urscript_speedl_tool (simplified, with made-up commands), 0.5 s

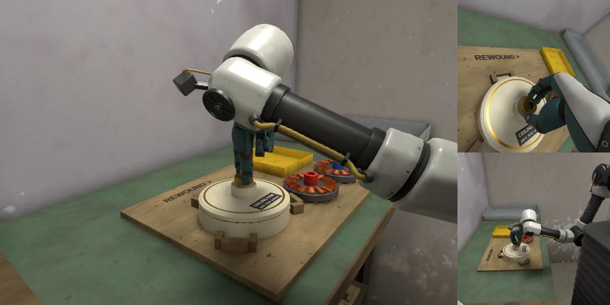R 25 192 506, 0 100 0, 0 0 100, 25, tips 15 30 123, 24 71 125, 6 68 125, -10 40 60, -21 39 54. Base. Camera 295, -1 29 96, 100 3 0

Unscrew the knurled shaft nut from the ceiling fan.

speedl(in_tool([-0.001, 0.001, -0.001, -0.01, 0.01, -2.01]), a=5)
rq_move(227)
set_thumb([-0.006, -0.035, 0.022])
set_index([0.002, 0.016, 0.007])
set_middle([0.001, 0.018, 0.010])
set_ring([0.000, 0.002, -0.003])
set_little([-0.001, 0.002, -0.002])
set_base([0.000, 0.000, 0.000])
